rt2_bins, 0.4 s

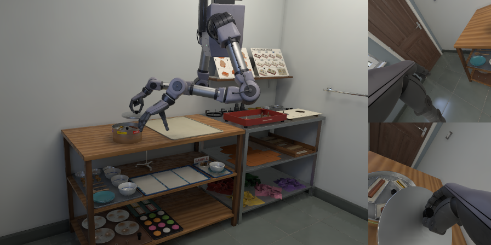R 480 -336 166, 3 -1 -100, 100 -6 3, 21, tips 15 31 123, 22 66 125, 5 66 125, -12 43 56, -28 40 51. L 353 346 232, 0 0 -100, -100 0 0, 96, tips 15 12 123, 26 -105 124, 5 -106 125, -16 -106 122, -40 -102 103. Base. Camera 338 1679 593, -9 -97 -24, -100 8 3

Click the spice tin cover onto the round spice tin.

0 174 184 133 128 127 181 239 128 128 128 128 128 128 128 128 128 128 128 128 128 128 128 128 128 128 128 128 128 0 128 128 128 128 128 128 128 128 128 128 128 128 128 128 128 128 128 128
